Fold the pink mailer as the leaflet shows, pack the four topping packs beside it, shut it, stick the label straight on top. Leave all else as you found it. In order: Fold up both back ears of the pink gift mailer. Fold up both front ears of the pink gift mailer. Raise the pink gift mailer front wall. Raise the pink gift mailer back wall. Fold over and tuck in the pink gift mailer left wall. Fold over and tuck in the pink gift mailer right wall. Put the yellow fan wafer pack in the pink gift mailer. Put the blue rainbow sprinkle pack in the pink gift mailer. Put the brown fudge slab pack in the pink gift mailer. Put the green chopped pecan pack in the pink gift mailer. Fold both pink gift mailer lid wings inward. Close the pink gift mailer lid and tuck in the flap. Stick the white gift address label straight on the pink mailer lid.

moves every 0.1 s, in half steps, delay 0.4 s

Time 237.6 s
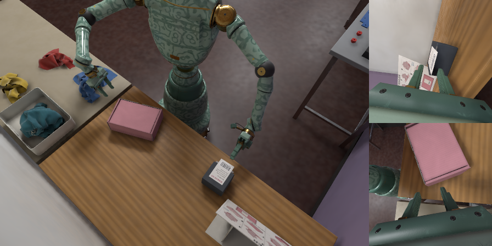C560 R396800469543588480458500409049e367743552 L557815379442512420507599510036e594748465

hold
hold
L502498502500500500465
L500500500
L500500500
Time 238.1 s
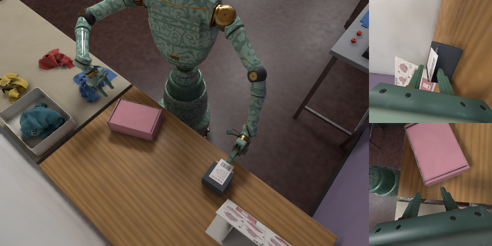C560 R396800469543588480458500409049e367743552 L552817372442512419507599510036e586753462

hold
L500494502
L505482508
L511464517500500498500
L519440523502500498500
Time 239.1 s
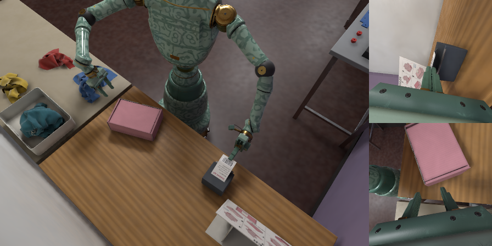C560 R396800469543588480458500409049e367743552 L555808376443514419508599511000e593745463

hold
hold
hold
hold
R510498467502514496484 L461500522500496500500
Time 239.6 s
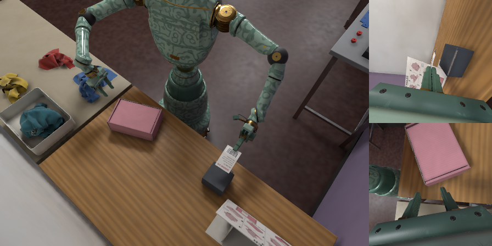C560 R396800469543588480458500409049e367743552 L558796381443517420510598514000e606733471

R518498431505530492468 L421500543500494500500
R526500411507538490500 L400500554502492500500e496500496
R524500411507538490483 L400500556502492500500e485504485
R524498411505538490500 L398500556500492500500
R521498419505536490500 L400502556500492500500
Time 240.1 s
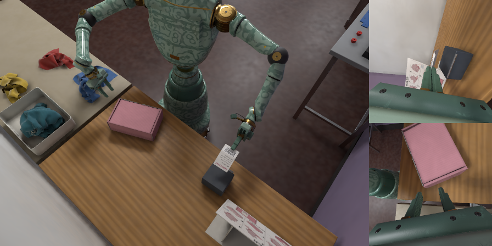C560 R397799465543588479452502412025e367744550 L553796383444517419510599514000e606733472

R515498447502524494500 L400502556500494498500
L400500556500494498500e454524465
L400500556500492500500e444530462
L400500556502492500500e436536464
L402500554502492500500e430542467
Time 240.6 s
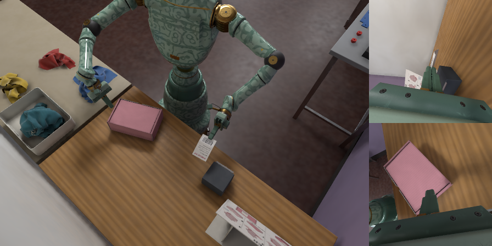C560 R403800444543585470428512432000e376745533 L527796397450518415509598516000e602735468

L402500554500492500500e422548471
L402502556500492500500e415554477
L400502556500492500500e411558484
L400500556500492500500e406560494
L400500556500494500500e402560504
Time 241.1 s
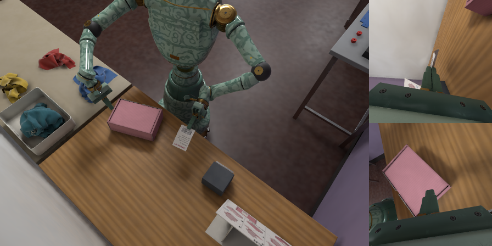C560 R403800442542585469426512433000e377745531 L501796411455519413509598517000e588744459

L402500556502494500500e401558512
L402500556502492500500e397556519
L402500556500492500500e394552529
L400500556500492500500e393548537
L402502556500494500500e393540545
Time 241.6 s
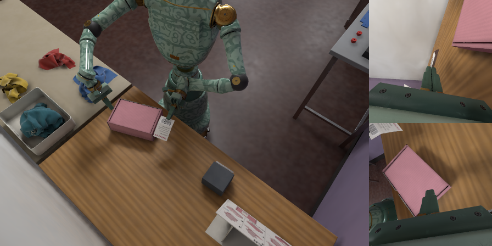C560 R403800442542585469426512433000e377745531 L475797426461520410508598518000e564759456

L402502558502494500500e392532551
L402500558502494500500e392522557
L408500554500494500500e398512558
L442500534500496500500
L479498513
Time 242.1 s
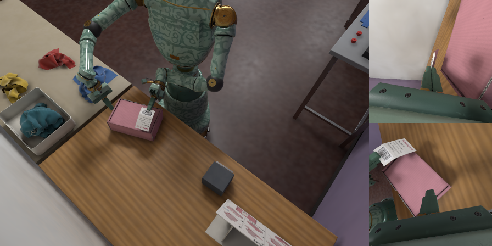C560 R403800442542585469426512433000e377745531 L449797440468520408507598519000e536772464

hold
hold
L500500500
hold
hold
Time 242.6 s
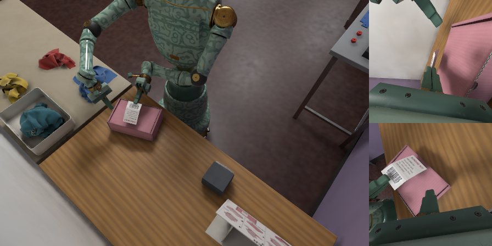C560 R403800442542585469426512433000e377745531 L434797448472521406506598520000e517775475

R500498500
hold
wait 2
L500524500
L500550502500498500500
L501556508
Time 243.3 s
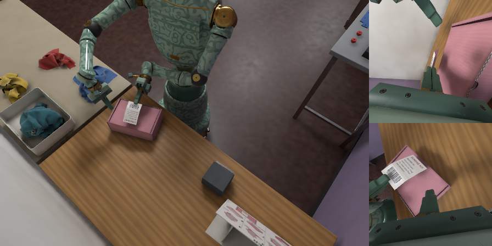C560 R403799442542585469426512433000e377745531 L434797448471521407506598520000e517775475

L503548514
L505542516
L505536516500500500500
L503520512
hold
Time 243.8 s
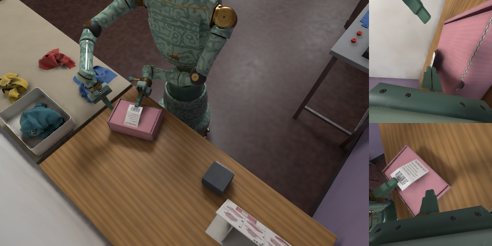C560 R403800442542585469426512433000e377745531 L434806449472521406506598520000e516777478

hold
hold
R523508491 L501500510
R543518483 L501500518
R556522478 Le496500504
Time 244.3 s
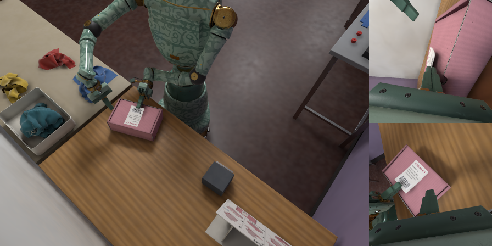C560 R403799442542585469426512433000e377745531 L434812452472521406506598520000e516779481

R556520476 L500498506
R554522475 L500498502
R554522477
R554520477
R551520479498498500500
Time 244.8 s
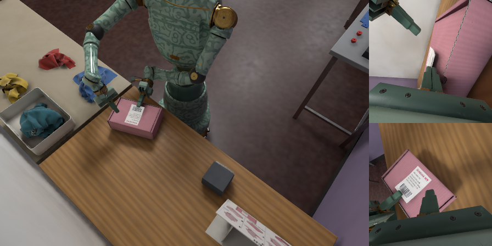C560 R412803439542585469427512433000e381747528 L435812454472521406506598520000e515780482

R537522486
R516524495
R506522500
R502522500
R502514500
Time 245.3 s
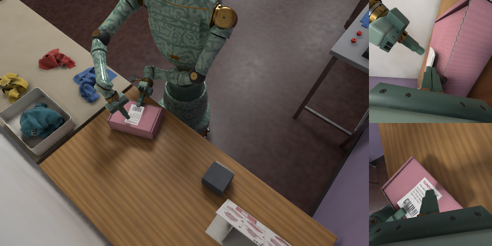C560 R425809433543585469427512433000e389750521 L434812454472521406506598520000e515780482

hold
hold
L500498500500500500510
R502504500 L500496500500500500514
L500494498
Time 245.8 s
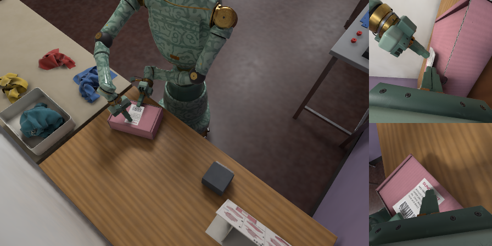C560 R427814433543585469427512433000e392753520 L434812454472521406506598520000e515780482

L500496502
L505494518
L512494539
L519502551504500498500
L521510551508500499500
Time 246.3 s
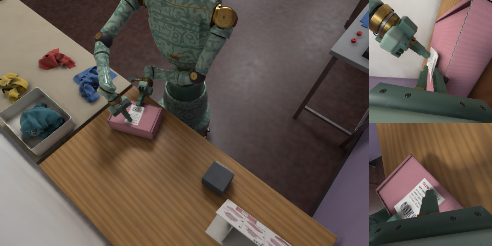C560 R427814432543585469427512433000e392753520 L434812454472521406506598520014e515779482

L518518539508500499500
L512526527508500497500e505510512
L507542514e497504510
R498504500 L504554504e495504510
R501504510 L495534486
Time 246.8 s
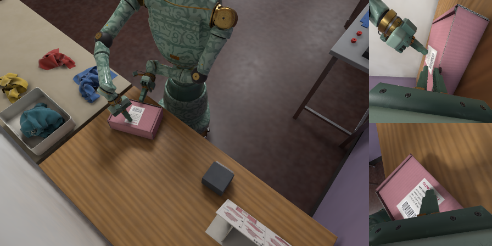C560 R427814432543585469427512433000e392753520 L438812464472524407507597523013e518784486

R507506522e481496515 L493520480
R510506533e477496521 L495510484
R510506533e479500521
R508506533 L499504492
R510506533 L498502494502500500500
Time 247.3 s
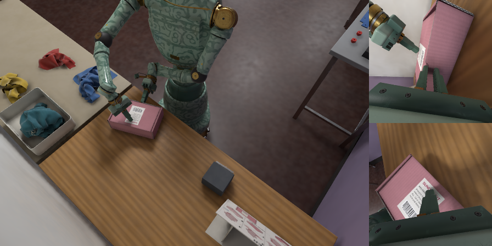C560 R427814434542585468427511433000e391753520 L438820465473527408508596525015e518785488

R512508535
R512506535504500500500
R512508535
R510508535
R510508535
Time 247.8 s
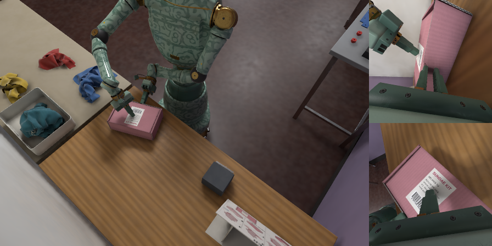C560 R429814441542585468427511433000e385753526 L438821464473527408508596526015e517784488

R510508537
R512508537
R512508535
R508508525
hold
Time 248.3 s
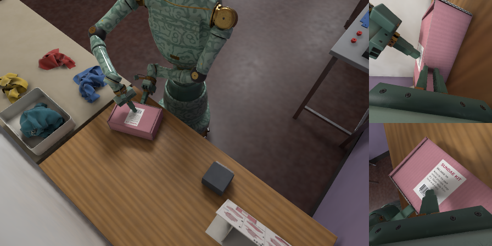C560 R431814448542585468427511433000e381753531 L438821464473527408508596526015e517784488

hold
hold
R496488502 L507490510500500500503
R486468499502500500515 L519478521500500500514
R468450502 L535462516
R453448511500500500537 L548450499500500500517
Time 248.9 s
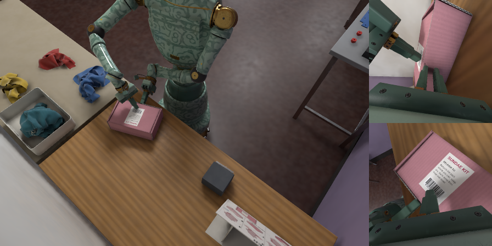C560 R433814453542585468427511433000e379753535 L438821464473527408508596526015e517784488

R437448516 L561440486
R429450519502498500521 L567434480500500500517e565498462
R424448521 L573430481e566496464
R422448523500500500522 L574428479498498500517e566494470
R422448523 L565436480e557494480
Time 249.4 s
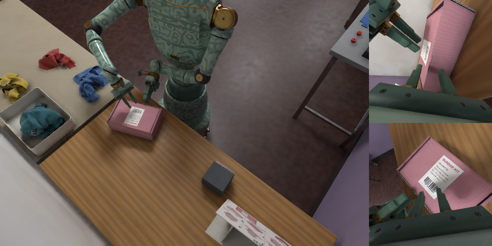C560 R427806454542585468427511433037e375749537 L444814466472528408508596527046e524786486

R428450523 L539460488
R455468515
R482488505
hold
hold
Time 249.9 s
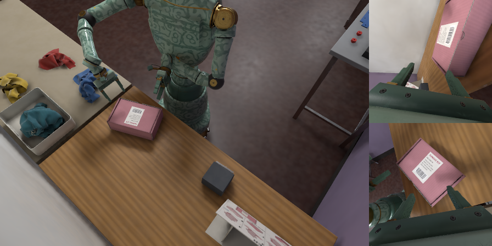C560 R407793459542585469427511433080e368741547 L462797461472528408508596527080e541785478

hold
hold
L511480481
L523460461
L529450450
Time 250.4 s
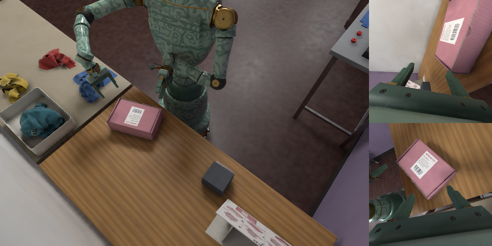C560 R401789461542585469427511433080e366739549 L464795461473528408508596527080e542785478

L527450450
L527450452e531464460
L525454456
L518470471
hold
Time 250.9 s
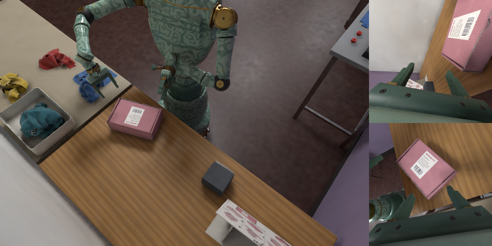C560 R401789461542585469427511433080e366739549 L468788453473528408508596527080e547782473

L500498500
hold
hold
hold
hold
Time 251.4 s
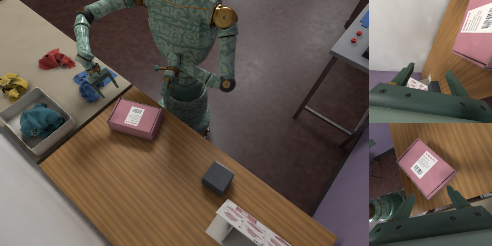C560 R401789461542585469427511433080e366739549 L472780445473528408508596527080e552775466

hold
hold
hold
hold
hold
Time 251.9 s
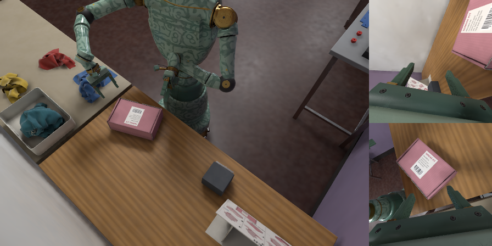C560 R401789461542585469427511433080e366739549 L472780445473528408508596527080e552776466

hold
hold
hold
hold
hold
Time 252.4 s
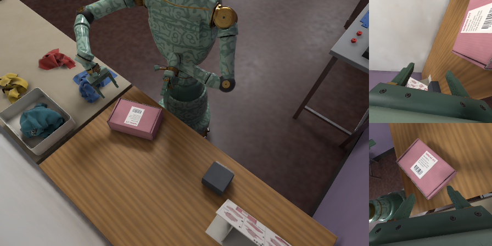C560 R401789461542585469427511433080e366739549 L472780445473528408508596527080e552776466

done
